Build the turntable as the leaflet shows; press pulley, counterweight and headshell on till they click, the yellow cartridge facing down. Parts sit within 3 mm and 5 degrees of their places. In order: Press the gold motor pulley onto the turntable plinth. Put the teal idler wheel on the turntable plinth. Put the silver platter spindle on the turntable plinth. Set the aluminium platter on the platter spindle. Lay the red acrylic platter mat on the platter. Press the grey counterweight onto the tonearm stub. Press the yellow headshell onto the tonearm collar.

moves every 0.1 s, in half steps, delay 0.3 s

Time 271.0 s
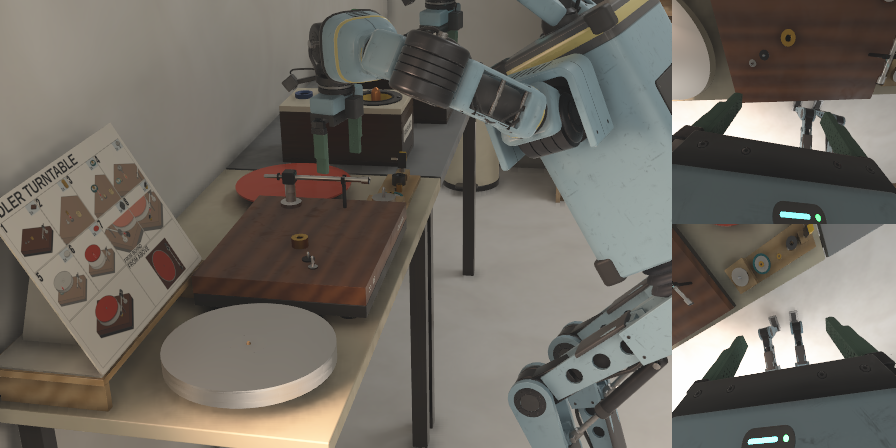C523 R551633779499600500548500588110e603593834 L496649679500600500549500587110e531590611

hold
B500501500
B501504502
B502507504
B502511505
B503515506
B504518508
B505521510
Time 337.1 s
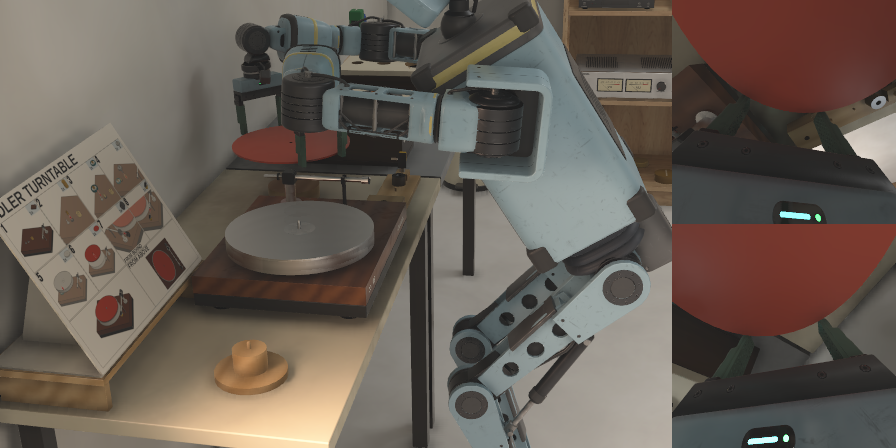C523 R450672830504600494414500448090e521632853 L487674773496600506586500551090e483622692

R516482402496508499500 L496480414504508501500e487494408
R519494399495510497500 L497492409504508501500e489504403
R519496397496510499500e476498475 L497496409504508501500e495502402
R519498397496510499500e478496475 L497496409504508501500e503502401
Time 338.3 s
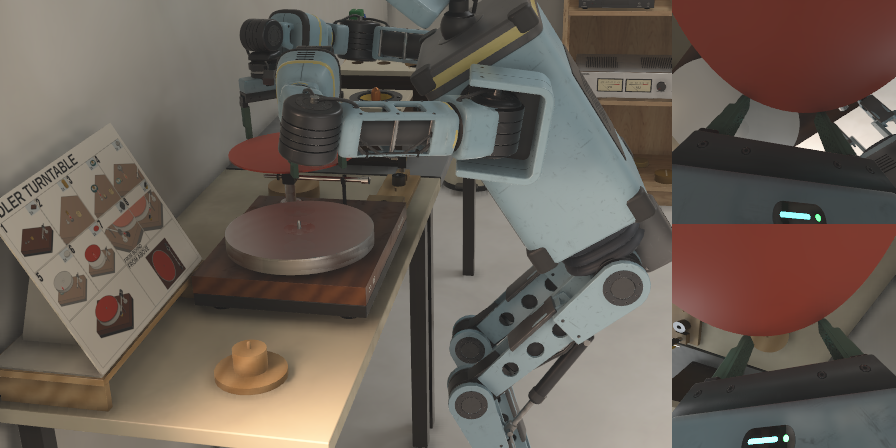C523 R459666776503600493407500463091e508630836 L485667714498600507593500537090e488620633

R518498395496512499500e475492441 L500496411504512501500e567508413
R516496396496512499500 L500498411502512501500e569506422
R517498398496512499500 L500498413502512501500e574508425
R517502400496512499500 L501504415502512501500
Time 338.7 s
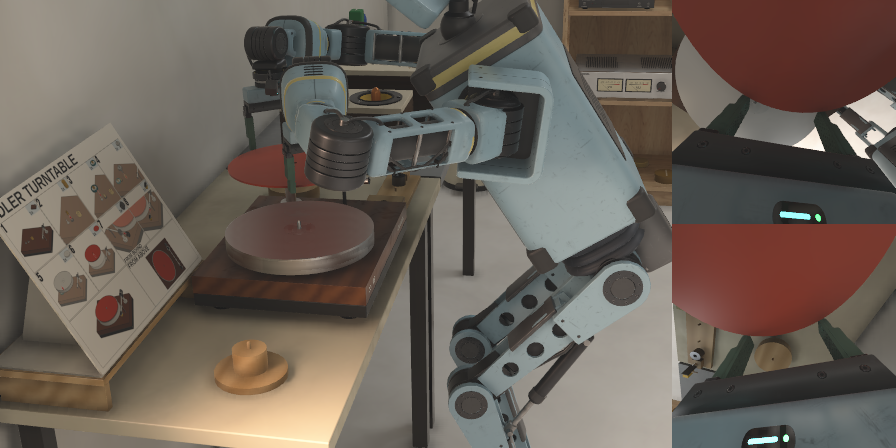C523 R463666756502600493405500469091e502629824 L485667693498600507595499531091e501623613

R516506404494512502500 L498508420502512501500
R515520415494512502500 L499518430502512501500
R514530425496512499500 L498530442504512501500
R515536435496512499500 L497536451504512501500
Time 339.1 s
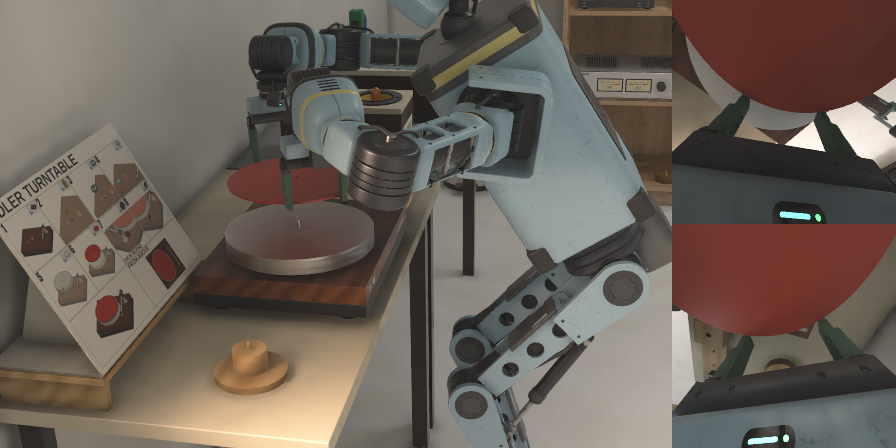C523 R466667737502600493403500475091e497629810 L485668672499600507597499526091e517626598

R513536442496510499500e495512462 L497538459502512501500
R509530452496510499500e498508469 L500532471502510501500
R506520463e500512477 L501522481502508501500
R505508474 L500510494
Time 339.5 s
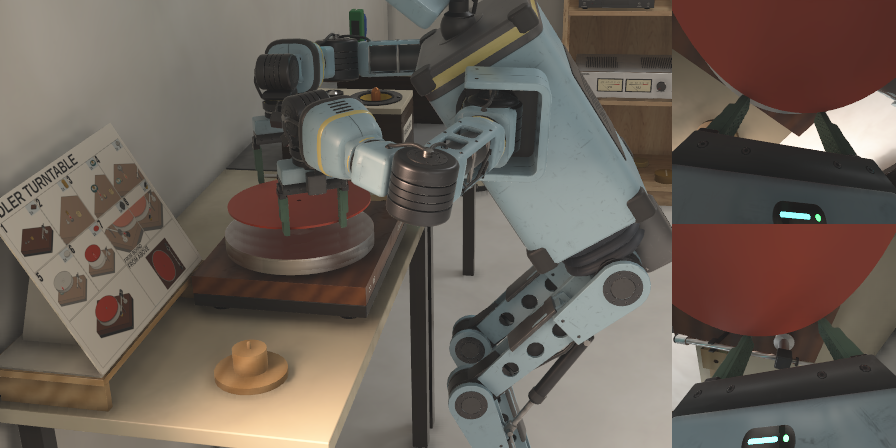C523 R469675725502600493402500480091e496632800 L484675659499600507598499520091e529629592

hold
R501498489
hold
hold
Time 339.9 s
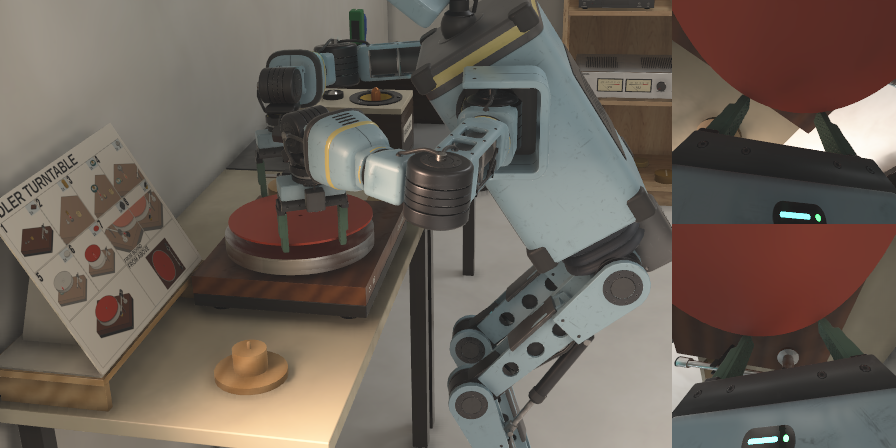C523 R470678721502600493402500482091e496633797 L483679655499600507598499518091e532629591

R499500490 L501500512
R496502493 L497504513
R498504492 L497508513
R499508490 L501508510
R501508489 L503510510
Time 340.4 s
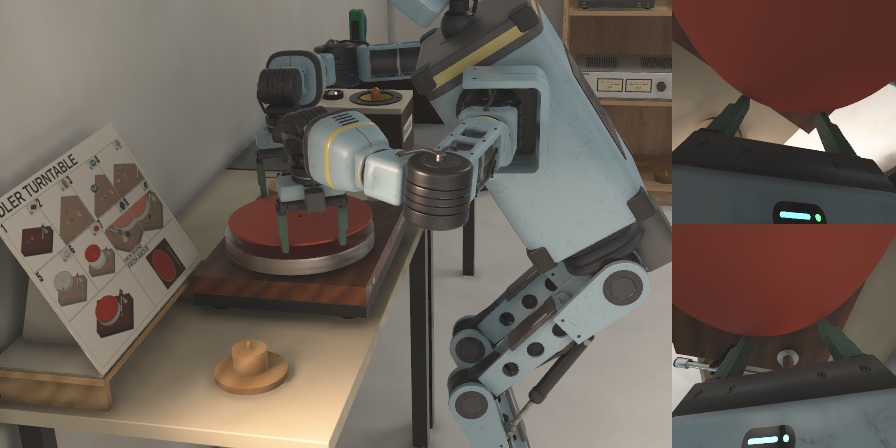C523 R470679721502600493402500482091e496634797 L483679656499600507598500519091e532629591

R501506489 L503510510
R502504491
R502502491496504501500
hold
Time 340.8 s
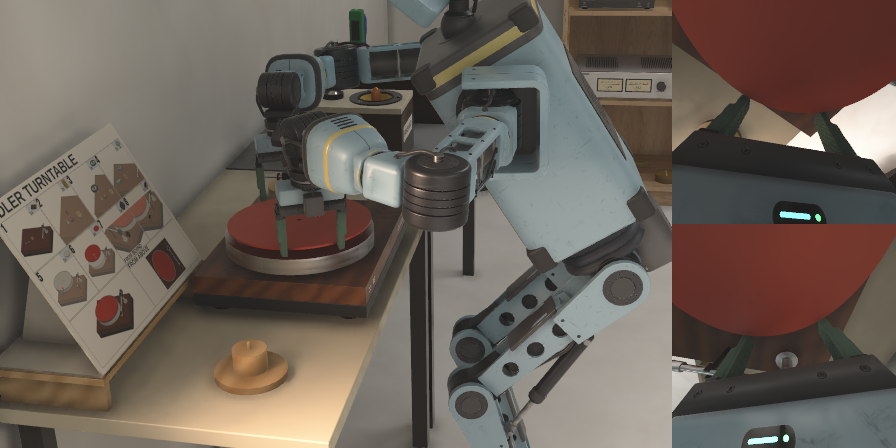C523 R469681721502600493402500482090e496635797 L483681656499600507598500518091e532630591

hold
R502504491 L503506512
R502510491 L505512509
R501506498 L505508505
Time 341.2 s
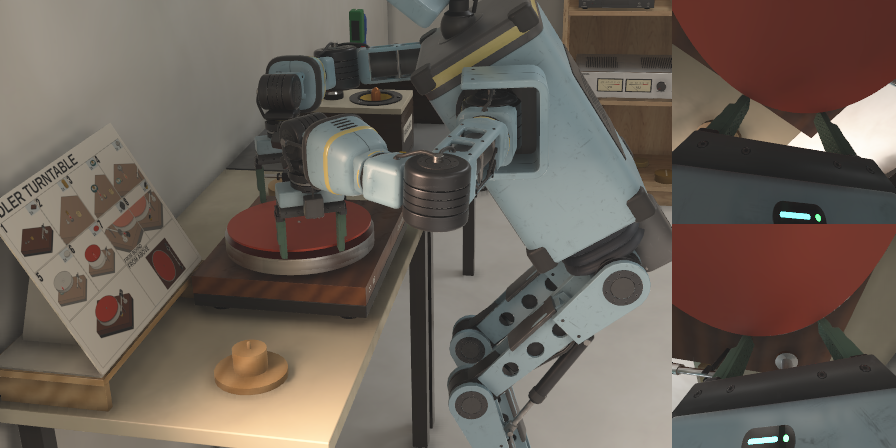C523 R469681721501600493402500482090e496635798 L483681656499600507598500518091e532630591

R501498504 L506500498
R499498511 L506498492
R498496515 L505494488
R498480509 L502480491
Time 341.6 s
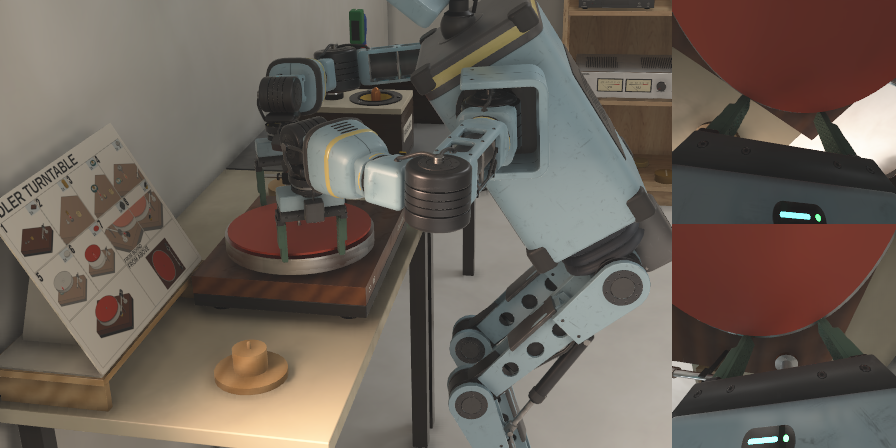C523 R469682722501600491402499483090e496636799 L483683655499600508599499517090e533630590

R501460504 L501460496
R507442509 L501438498
R516434518e501462518 L503426495
R523444529502502499500e504466528 L503434495
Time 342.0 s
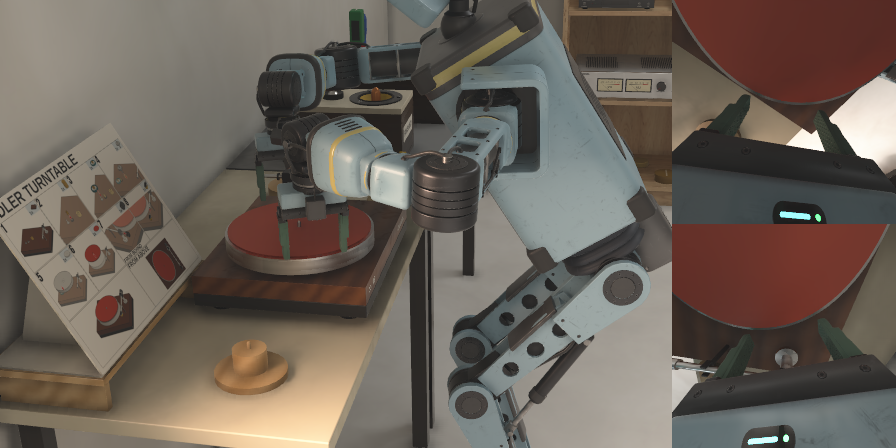C523 R469676724501600491401500483090e496634800 L484677653499600508599499517090e535630590

R531462537504504499491e505478534 L501454496
R544480552513510496500e506484538 L499478498
R553492564521514494485e508470535
R557502569527518492500e512448534
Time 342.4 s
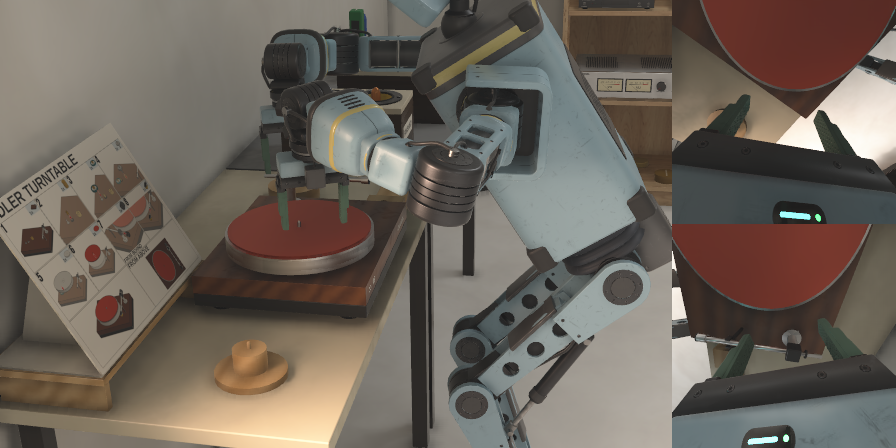C523 R474666730501600492401500485088e497628806 L484665652499600508599499517090e534627590

R559506570528522490492e513440532
R559508569528522490500e514450527 Le498508501
R557510569531520491495e514456521
R554508568531520491500e516454518 L499498498
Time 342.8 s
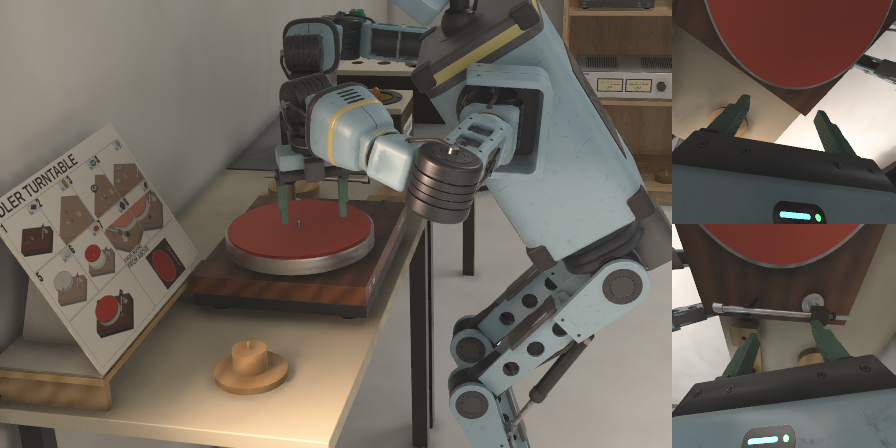C523 R486666744506599510400506499065e499618814 L484664652499600508599499517090e534627590

R552512566529522492496e516454514
R550516567529522492500e513472517
R548520566529520492500e510482514
R543524565528520490500e508490512
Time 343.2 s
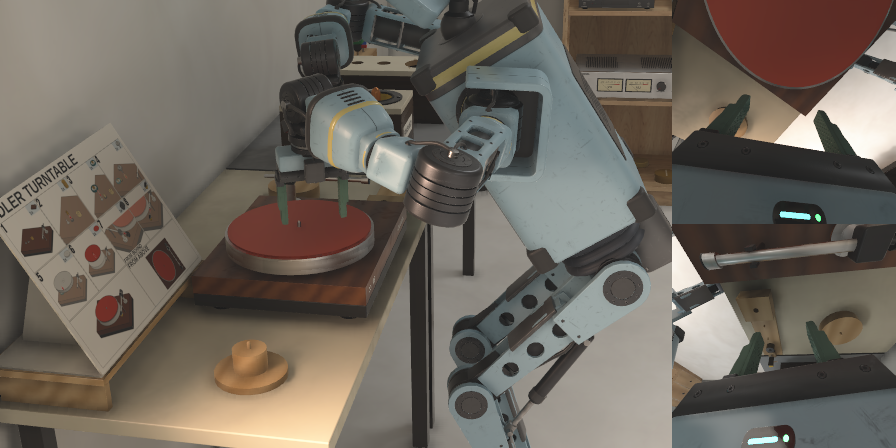C523 R498668759515594530402510517056e503608819 L484664652499600508599499517090e534627590

R539524566529520492500e508484508
R539526564529520492500e508482506
R536526562529522492500e504496507
R536528562529522492500e501510510
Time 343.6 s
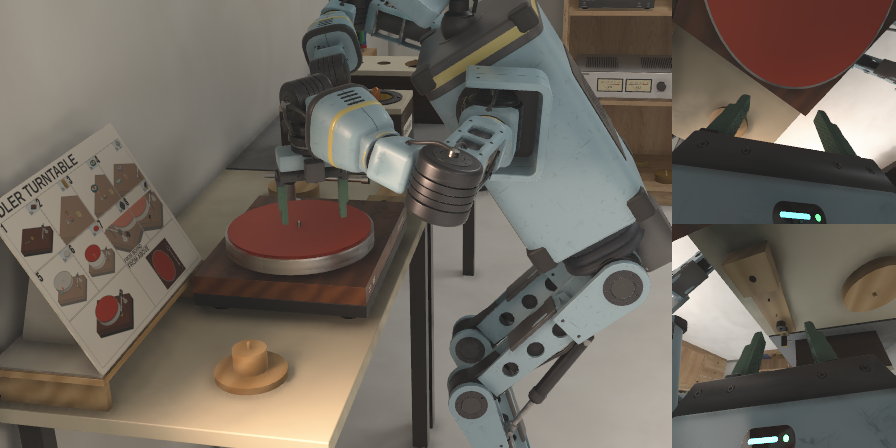C523 R508674774526585546407510534056e505605822 L484664652499600508599499517090e534627590

R534530563529520492500e499518513
R536530562529520492500e499520513
R536532562527520492500
R535546557523516493500
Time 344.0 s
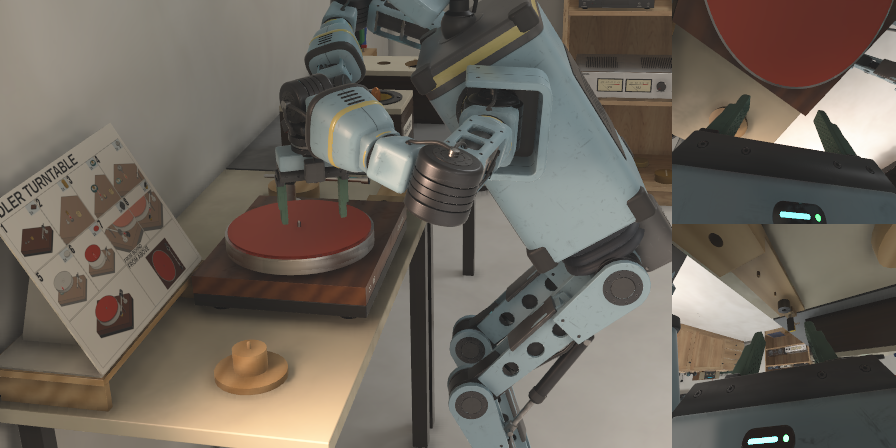C523 R516680788539571558414506551056e505606824 L484664652499600508599499517090e534627590

R533558549517512495500
R522554533510506497500
R513542517e496536509
R506522507e501522510
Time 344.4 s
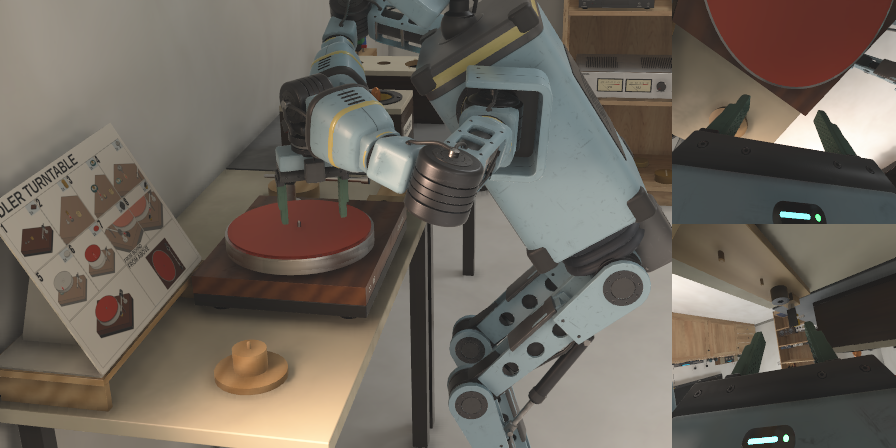C523 R524690801551558564422500562056e505614828 L484664652499600508599499517090e534627590

Re502510506
hold
hold
hold
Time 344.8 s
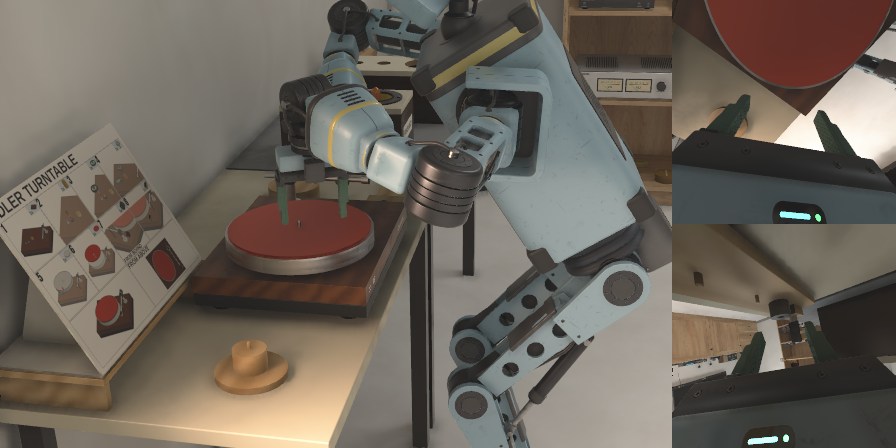C523 R525696803551557564422500563056e505619830 L484664652499600508599499517090e534627590

hold
R499502498
hold
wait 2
R503514503
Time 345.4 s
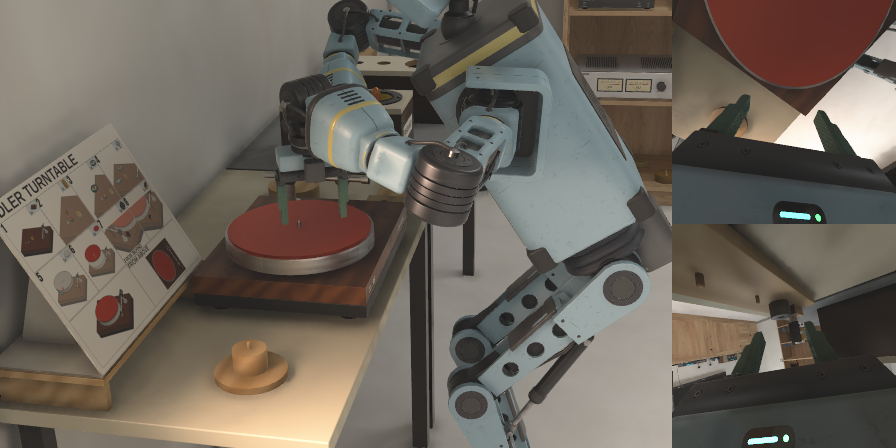C523 R525696803551557564422500563056e505619830 L484664652499600508599499517090e534627590

R508530508
R512534513
R513530517
R515526517
R513520515
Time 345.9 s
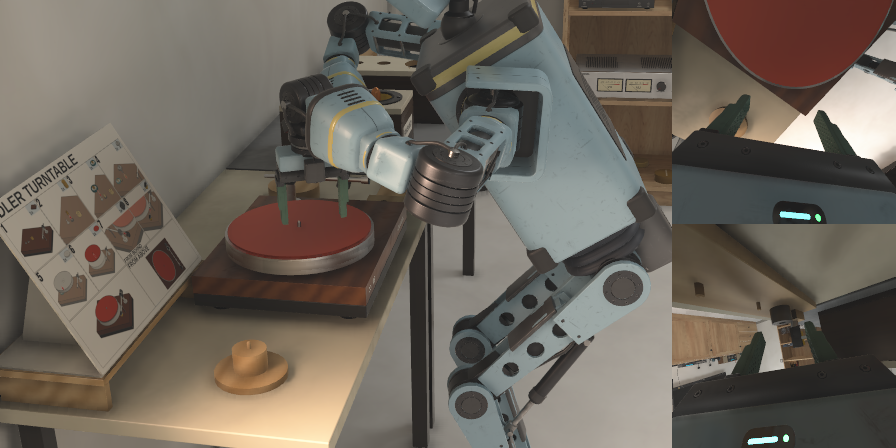C523 R526700804551557564422500562056e505623830 L484664652499600508599499517090e534627590

R509512510
R503504503
hold
R500500500500500500460
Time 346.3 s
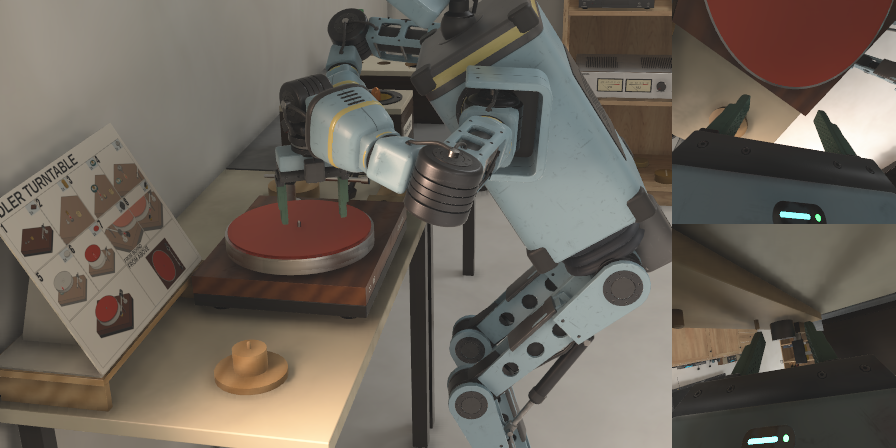C523 R529705808551557564422500562056e505626832 L484664652499600508599499517090e534627590

R500500500500500500460
R500500500500500500460
R500500500500500500467
hold
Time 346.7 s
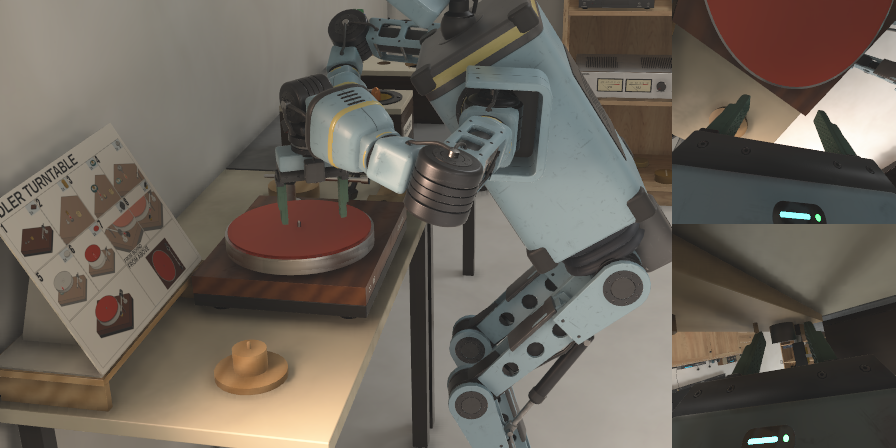C523 R529705808551557564422500562033e505626832 L484664652499600508599499517090e534627590

hold
R498480501498498501500
R496460499496496501500
R490452494487488499500
R487450489479480498500e516454514
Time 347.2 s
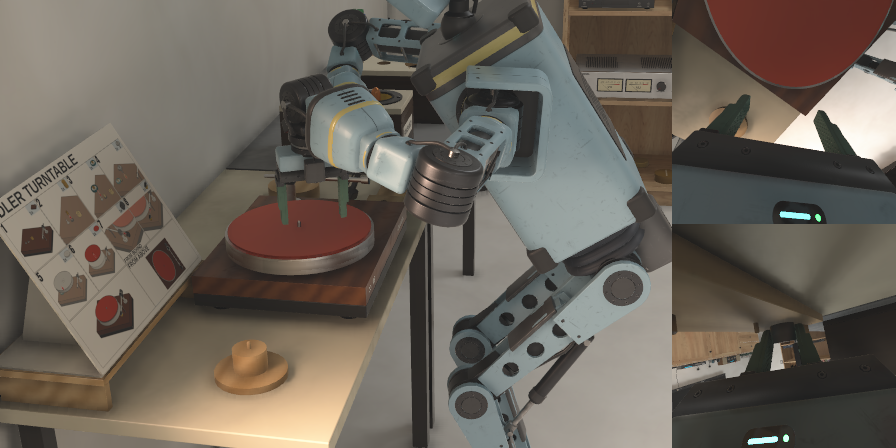C523 R529705808551557564422500562031e506624833 L484664652499600508599499517090e534627590

R484452486475476499500e518454514
R481458485472474497500e519462517 Le504496499
R475464484472474497500
R468470484473474499500 L501500502
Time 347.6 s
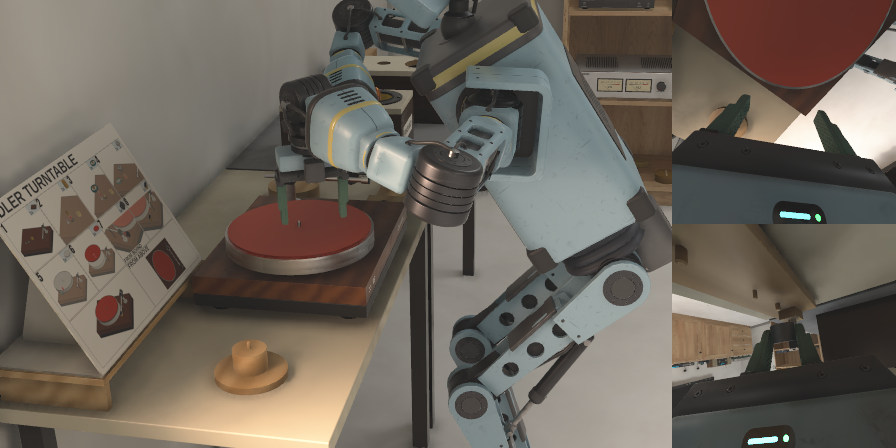C523 R527694806544565562415507553031e509615836 L484664652499600508599499517090e534628590

R466480483474474497500
R461482480474474497500
R457486481473476499500
R457486481473474499500
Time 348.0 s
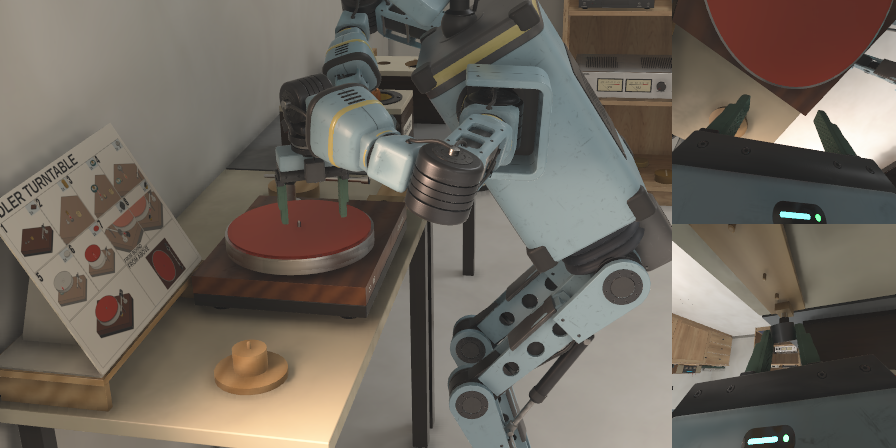C523 R521687803533577555407517532031e513610841 L484664652499600508599499517090e534627590

R457486479473474499500
R457486479473474499500
R459486478472474497500
R459488478472474497500
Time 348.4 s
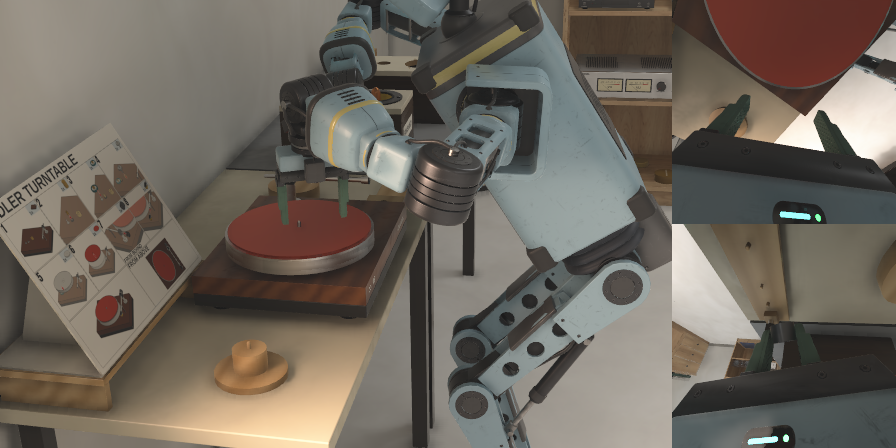C523 R512684798524586544403523508031e516609844 L484664652499600508599499517090e534627590

R459486478475476499500
R459486478475476499500e510500512
R459486478473474499500e509502510
R460484478473474499500e507506509
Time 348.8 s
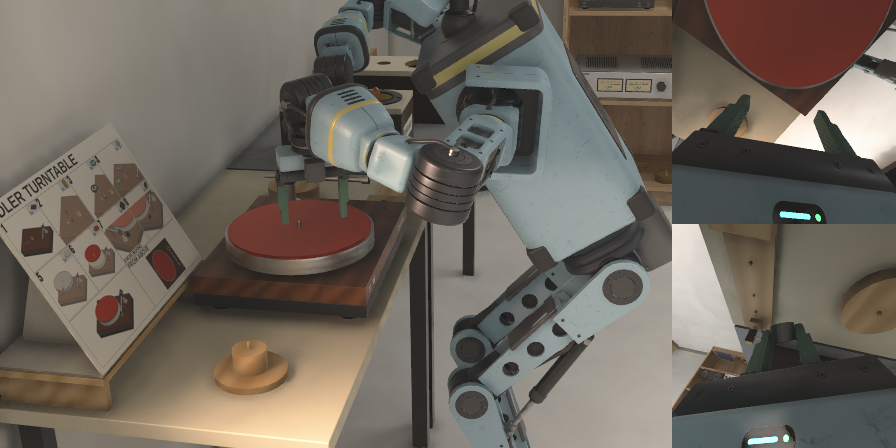C523 R503681793519594530404524484031e519610847 L484664652499600508599499517090e534627590

R460484476472474497500
R460488476472474497500
R460488476473474499500
R461488474473474499500
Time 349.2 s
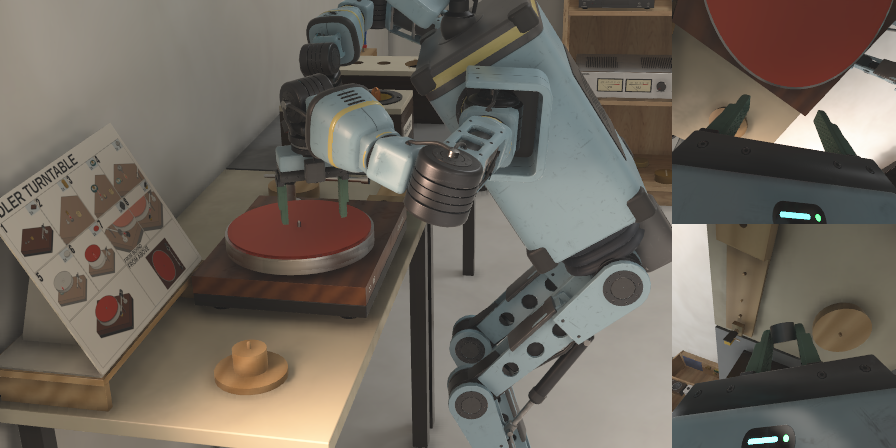C523 R494677788516598513410520462031e520611849 L484664652499600508599499517090e534627590

R461490474473474499500
R461492474473476499500
R463492473472476497500
R463492473472474497500
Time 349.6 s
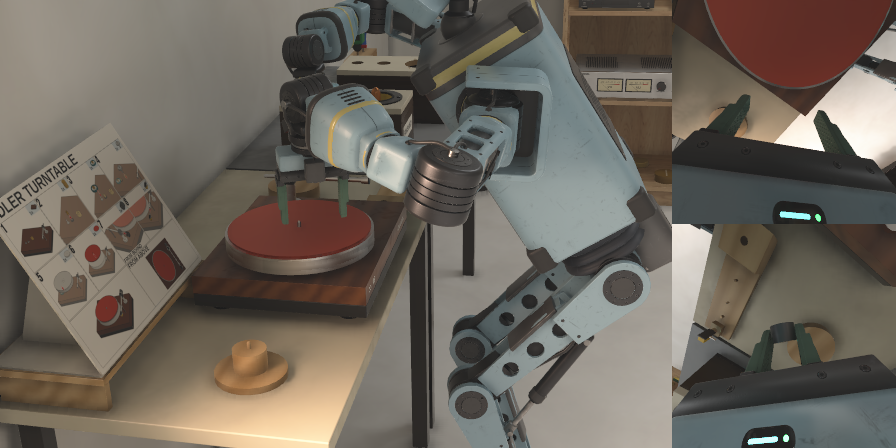C523 R485675783516599496420511441031e519615849 L484664652499600508599499517090e534627590

R463492471473474499500e483516484
R464494469473474499500e482518482
R464496469473474499500e479520477
R465496471473474499500
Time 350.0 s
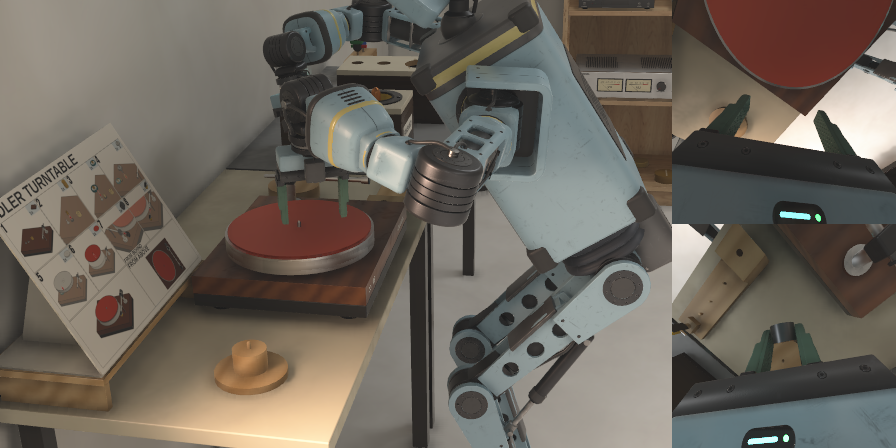C523 R476673776521595477435496424031e516620846 L484664652499600508599499517090e534627590

R465496471473476499500
R466500468472476497500
R466498468472474497500
R466500468473474499500
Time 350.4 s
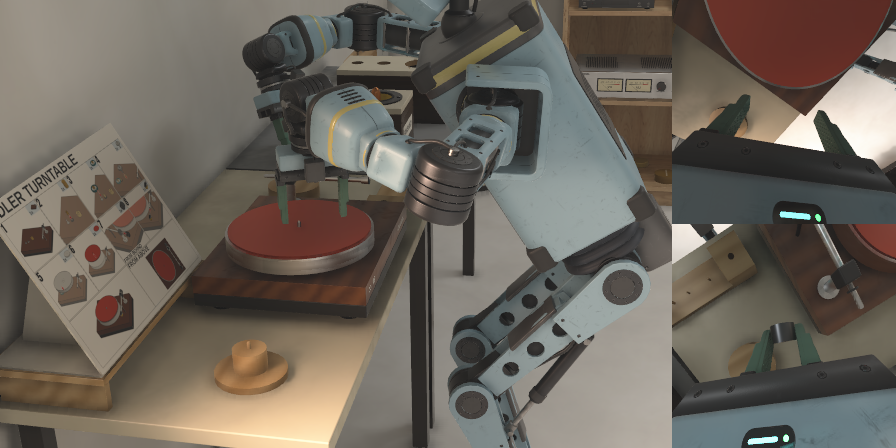C523 R468672769528588463451480415031e511625841 L484664652499600508599499517090e534627590

R466500468473474499500
R467498470475474499500
R470498473477478500500
R475498476481482499500
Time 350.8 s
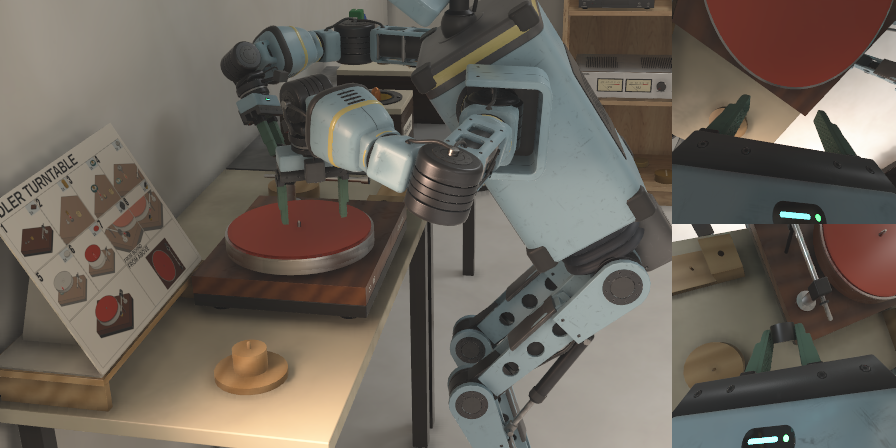C523 R461672763537580453466464413031e504632830 L484664652499600508599499517090e534627590

R486500487489490499500
hold
hold
R500500500500500500500
